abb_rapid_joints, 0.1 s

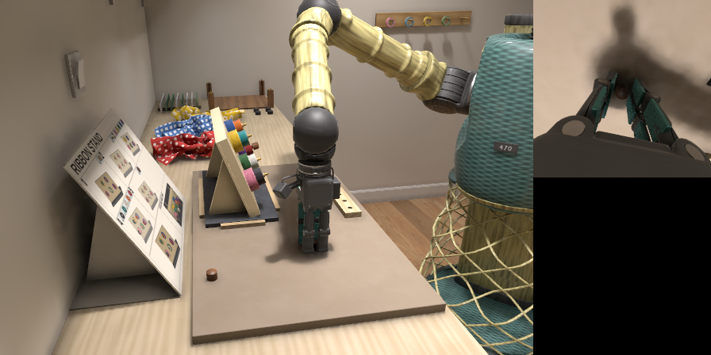R joints 123 28 41 87 -56 -65 78, 846 -196 818, 0 0 -100, -64 -77 0, 28. Torso joints 456. Base. Camera 1474 235 1262, -70 -61 -37, -65 76 -2
MoveAbsJ [123.1,28.0,41.4,86.7,-55.8,-64.6,78.2], vmax, fine, tool0;
g_MoveTo 28.3;
Set_torso [455.8];
Set_base [0.0,0.0,0.0];

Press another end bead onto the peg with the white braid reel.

g_MoveTo 0.0;
Set_base [0.0,0.1,0.0];
